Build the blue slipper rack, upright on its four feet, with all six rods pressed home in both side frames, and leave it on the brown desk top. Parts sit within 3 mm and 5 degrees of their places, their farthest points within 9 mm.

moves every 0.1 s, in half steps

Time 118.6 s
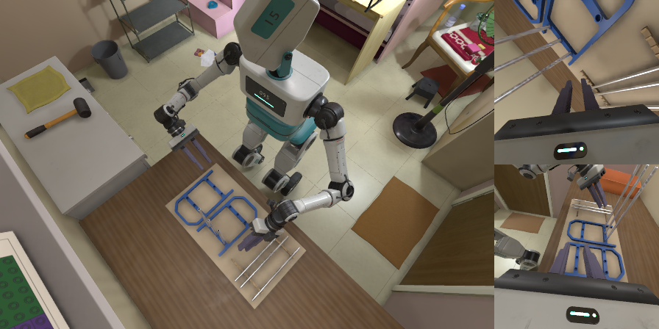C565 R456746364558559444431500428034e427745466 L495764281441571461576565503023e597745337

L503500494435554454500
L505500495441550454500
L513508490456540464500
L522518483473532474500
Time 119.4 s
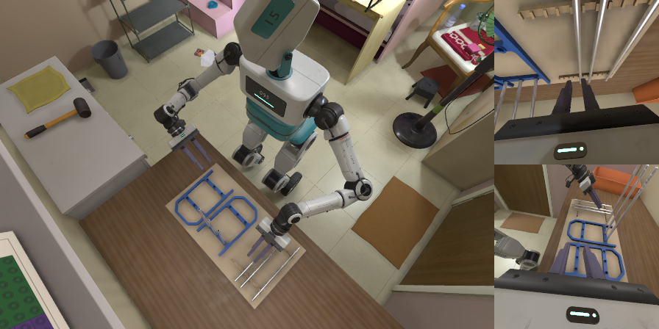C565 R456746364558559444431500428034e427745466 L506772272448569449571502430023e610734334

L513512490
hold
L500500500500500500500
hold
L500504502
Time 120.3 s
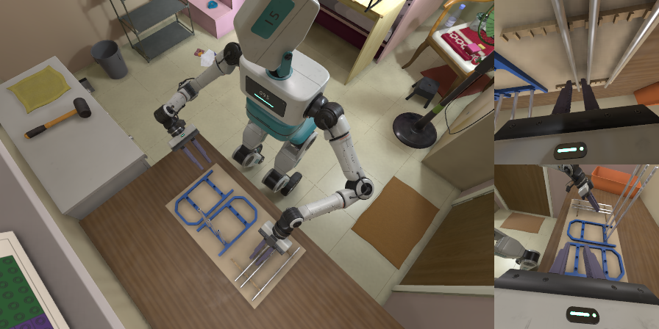C565 R456746364558559444431500428034e427745466 L507780271448569449570500429023e611735336

L500524500
L500514500
hold
hold
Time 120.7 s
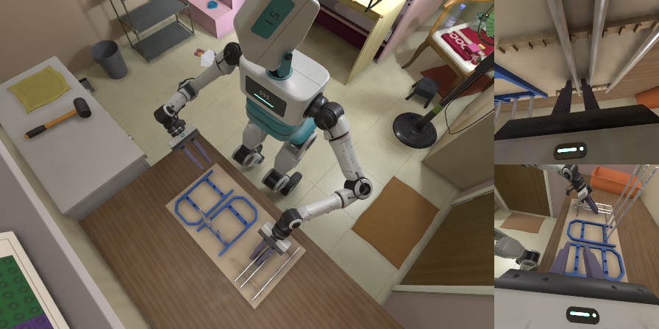C565 R456746364558559444431500428034e427745466 L507784271448569449570500429023e611737336

L500500500500500500477
hold
hold
hold
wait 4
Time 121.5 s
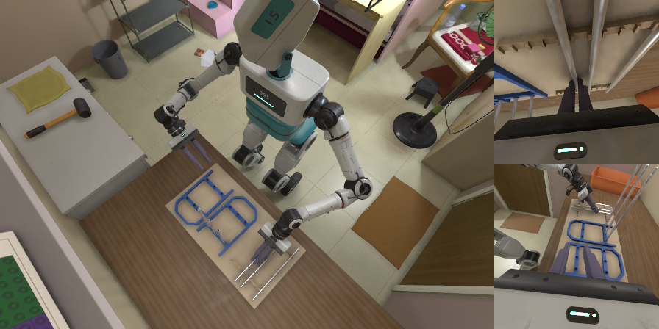C565 R456746364558559444431500428034e427745466 L507784271448569449570500429008e611737336

L500486500
L497468506502498500500
L489448523509490507500
L479434542518482516500
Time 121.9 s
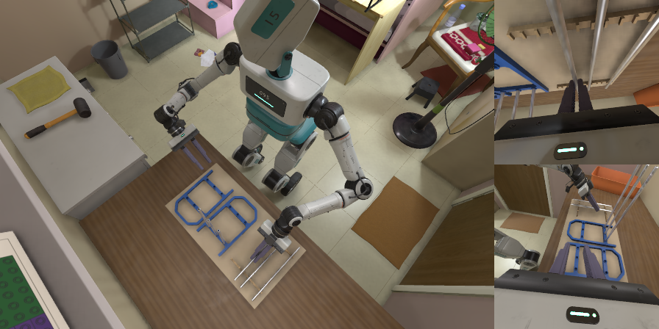C565 R456746364558559444431500428034e427745466 L507779272448569449571502430008e610736336

L473428559524478519500
L467428569524476519500
L465428572524476519500
L467432569524478519500
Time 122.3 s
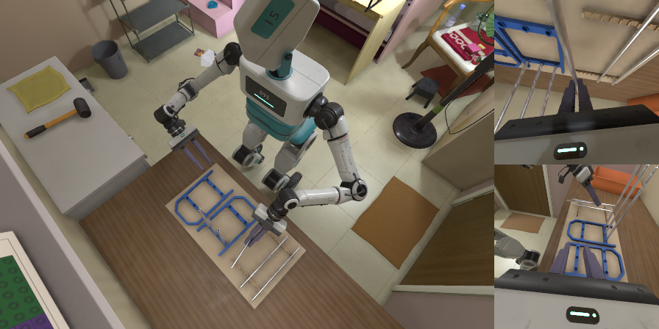C565 R456746364558559444431500428034e427745466 L499761288447570452581527448008e605738335

L473448553524478517500
L482466534526474519500
L490484519545462530500
L495496509564448540500
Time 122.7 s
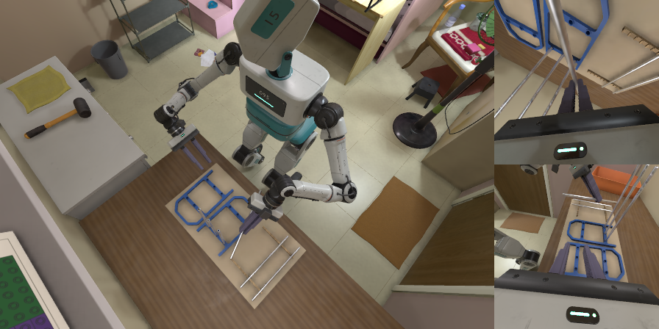C565 R456746364558559444431500428034e427745466 L495752296444571457583551477008e597743335

L497502506571440543500
L498502504574440539500
L500502504574440535500
L499502506577438532500
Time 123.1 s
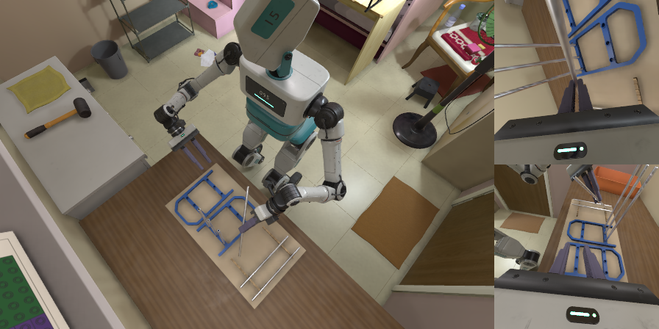C565 R456746364558559444431500428034e427745466 L494753297438573470562568538008e590751340

L497500506577438528500
L497500506576442523500
L492500515558454517500
L486498531537468511500
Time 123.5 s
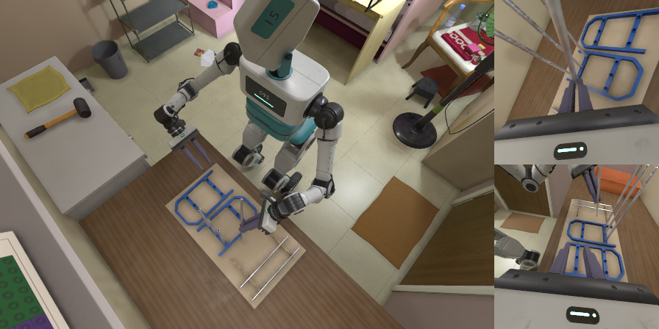C565 R456746364558559444431500428034e427745466 L493753300433573484516535592008e580756344

L476496551528474505500
L465494572528476505500
L459492584528476505500
L459494586528476505500
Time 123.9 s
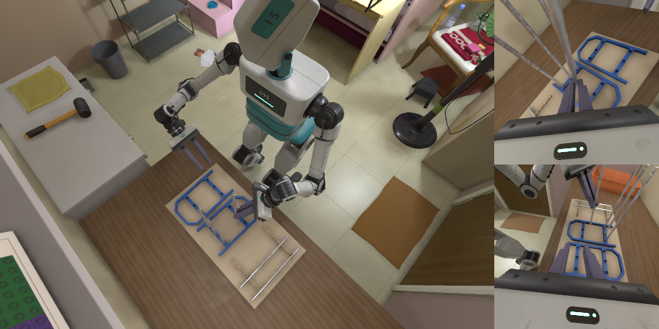C565 R456746364558559444431500428034e427745466 L486752314433573486496515599008e572760350

L464498578526480505500
L472504563522484505500
L481508540512492501500
L489508521
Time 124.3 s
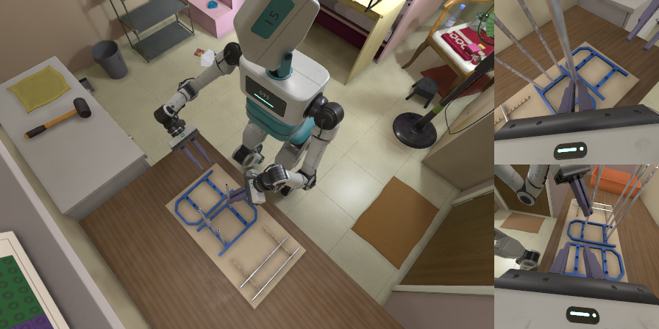C565 R456746364558559444431500428034e427745466 L480752328432573488483500599008e565764357

L497506508
L500502502
hold
hold
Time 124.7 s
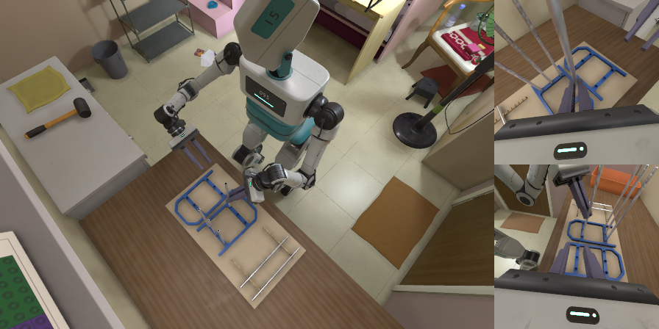C565 R456746364558559444431500428034e427745466 L479753329432573489484500599008e565764357

L500504500500500502500
L500508500
L500512498
L500514498
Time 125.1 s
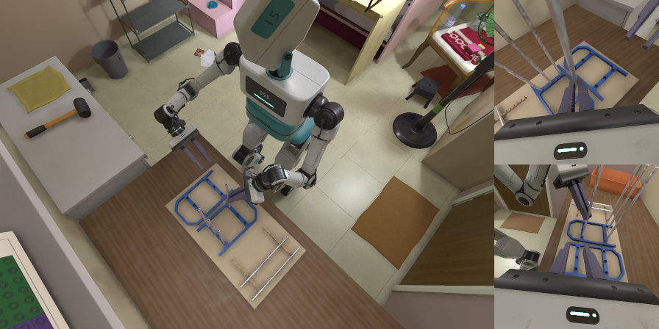C565 R456746364558559444431500428034e427745466 L479755329432572489484500599008e566765358

L500516500
L500518500502500498500
L500524500
L500530500502500496500
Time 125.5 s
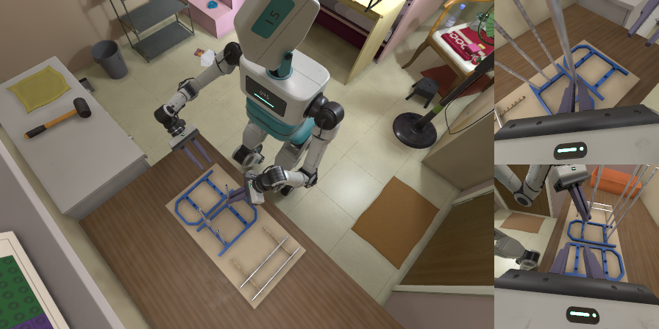C565 R456746364558559444431500428034e427745466 L479757329431572489484500599008e567766360

L500534500503500494500
L500536500
L502532500
hold
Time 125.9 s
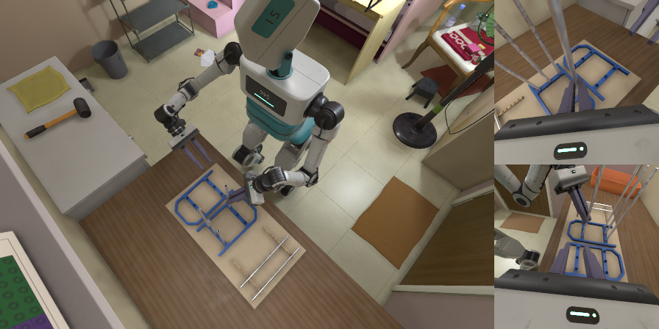C565 R456746364558559444431500428034e427745466 L479758329431571489484500599008e569767361

hold
L502534500505500491500
L502538500
L504538500
hold
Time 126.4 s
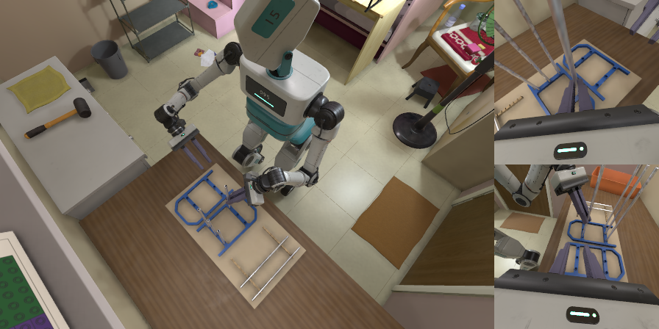C565 R456746364558559444431500428034e427745466 L479759329431571489484499599009e569767361

hold
hold
L502516500503500494500
L502504502500500498515
L500500502500500500500
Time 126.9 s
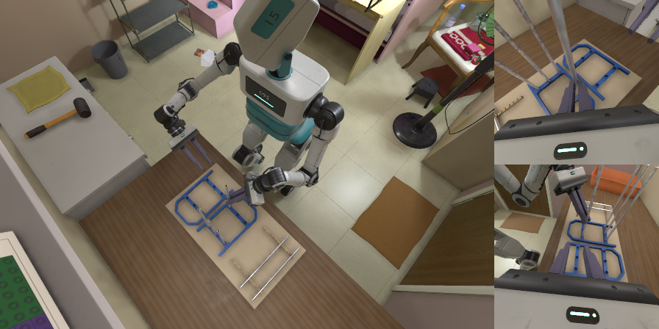C565 R456746364558559444431500428034e427745466 L479759329430571489484500599008e569767362

hold
hold
hold
hold
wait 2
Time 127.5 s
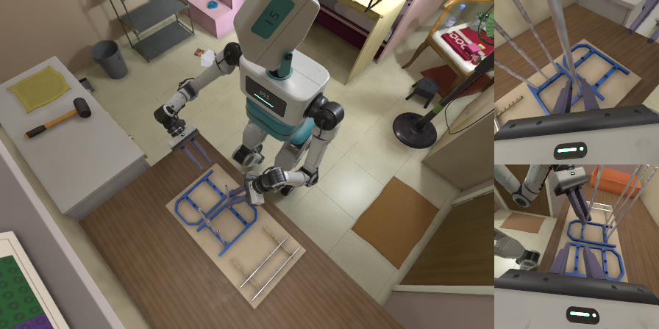C565 R456746364558559444431500428034e427745466 L479759329431571489484499599023e569767362

L514500502
L528500499
L544504487498502500500
L552508470494506499500
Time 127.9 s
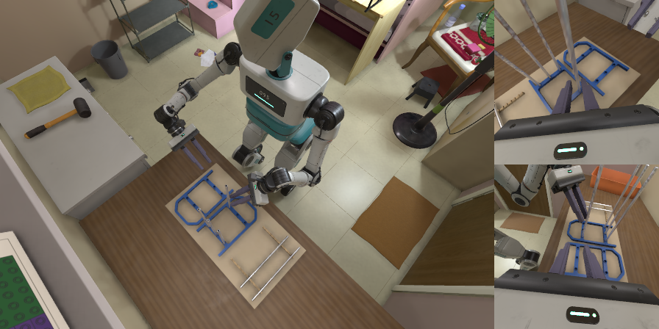C565 R456746364558559444431500428034e427745466 L485759328431571489484500599023e574768362

L547510445484514496500
L540514422476522495500
L535516412474524495500
L533514413472524495500
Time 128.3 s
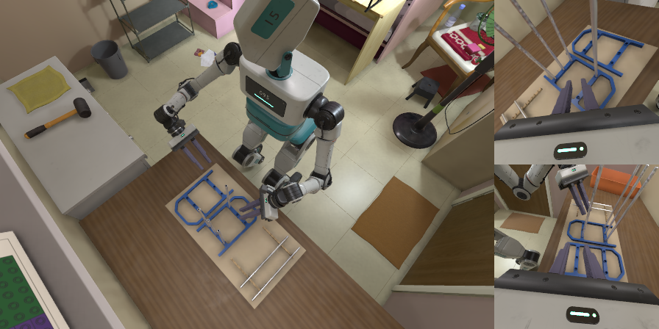C565 R456746364558559444431500428034e427745466 L494762315431571488497513599023e584764356

L524510434472526497500
L515506458468528494500
L509504477453534488500
L503502490437540484500
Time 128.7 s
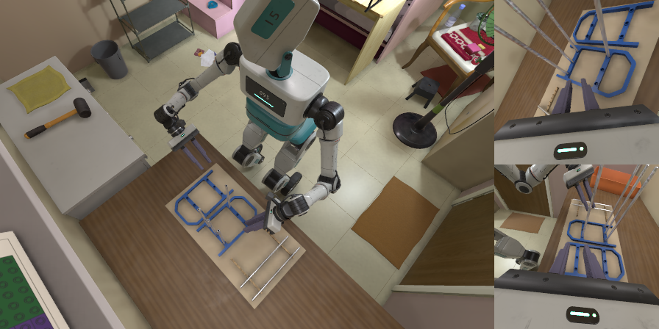C565 R456746364558559444431500428034e427745466 L499764302432572485523541588023e591760351

L503500494432544480500
L503500494432546476500
L503500494433548474500
L502500496435548472500
